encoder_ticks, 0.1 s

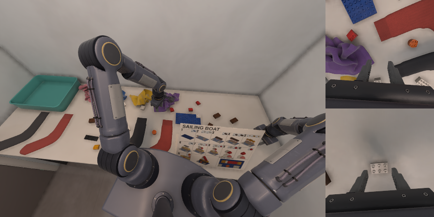R joints 24 53 -16 78 -7 39 24, 484 -466 45, 0 0 -100, -78 -63 0, 56. L joints 2 38 3 109 -36 39 -73, 442 200 142, 0 0 -100, -98 22 0, 38. Torso joints 588. Base. Head 20 57. Camera 39 24 808, 51 19 -84, 35 -94 0
2319,2652,1867,2938,1970,2488,2319,56,2068,2480,2083,3283,1637,2497,1222,38,588,0,0,2048,2278,2695

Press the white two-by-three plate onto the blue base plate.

2326,2680,1869,2929,1973,2469,2319,56,2068,2480,2083,3283,1637,2497,1223,38,588,0,0,2048,2277,2695
